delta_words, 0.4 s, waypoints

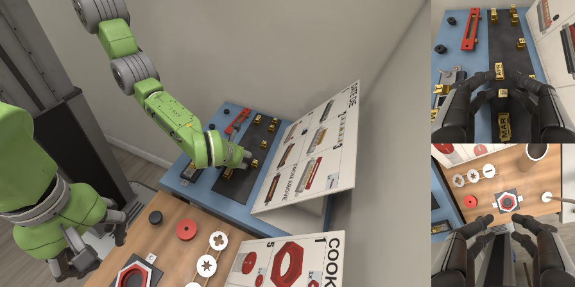R -188 374 117, 5 100 1, -64 4 -76, 30, tips 18 -23 147, 18 22 146, -18 22 146, -18 -23 147. L 83 518 445, 38 73 57, 83 0 -56, 23, tips 18 20 147, 18 -20 147, -18 -20 147, -18 20 146. Base. Camera 566, 1 72 69, 100 -2 0

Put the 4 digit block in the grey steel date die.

R right 0 open 1i500501500m500501500r500500500 L right 0 close 16t500491500i500508500m500507500r500493500 B500500500
